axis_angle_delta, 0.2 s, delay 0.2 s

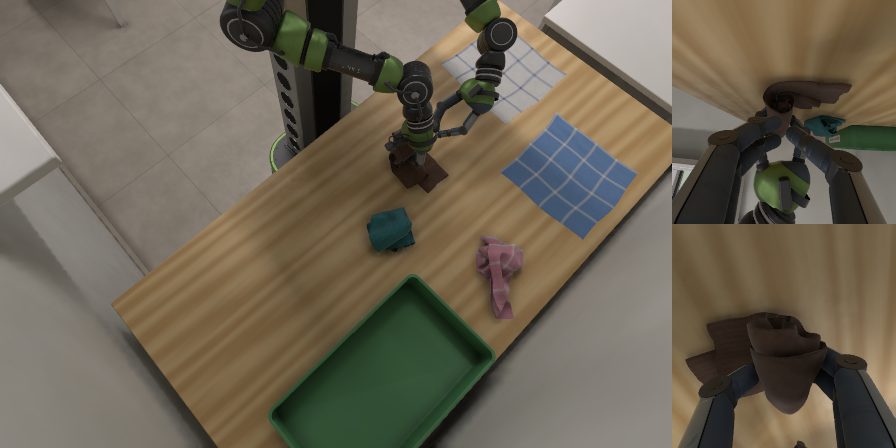R 331 -81 816, -15 4 -99, -97 21 15, 10, tips 0 -12 143, 12 14 146, -12 15 146. L 356 4 866, -13 -79 -60, 99 -17 0, 4, tips 0 11 146, 12 -10 147, -12 -10 147. Base. Camera 587 -572 1750, -24 23 -94, 68 73 1

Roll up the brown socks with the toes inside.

right position: -0.1 0.1 0.7; rotation: 0.19 0.98 0.00 12.6; gripper: 0.0; thumb: 0.0 2.0 -1.0; index: 0.0 -1.7 -0.7; middle: 0.0 -1.8 -0.8
left position: 0.0 0.0 0.0; gripper: 0.4; thumb: 0.0 0.1 0.0; index: 0.0 0.0 0.0; middle: 0.0 0.0 0.0
base: 0.0 0.0 0.0
